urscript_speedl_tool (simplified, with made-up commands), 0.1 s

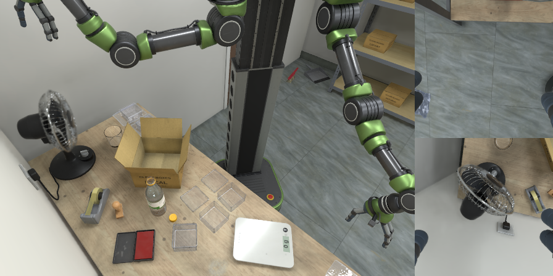R -562 378 860, -16 99 -5, 88 12 -46, 113, tips 0 -66 146, 12 64 147, -12 64 147. L 585 948 428, 0 99 -17, -67 12 74, 120, tips 0 68 146, 12 -69 147, -12 -69 147. Camera 1867, 0 72 69, 100 1 0

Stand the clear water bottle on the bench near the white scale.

right: speedl(in_tool([-0.035, 0.174, 0.121, 0.15, -0.14, -0.17]), a=5)
right: rq_move(62)
right: set_thumb([0.000, 0.045, -0.004])
right: set_index([0.000, -0.041, -0.004])
right: set_middle([0.000, -0.041, -0.004])
left: speedl(in_tool([0.143, 0.074, -0.012, 0.27, 0.24, 1.01]), a=5)
left: rq_move(27)
left: set_thumb([0.000, 0.034, -0.021])
left: set_index([0.000, -0.029, -0.015])
left: set_middle([0.000, -0.029, -0.015])
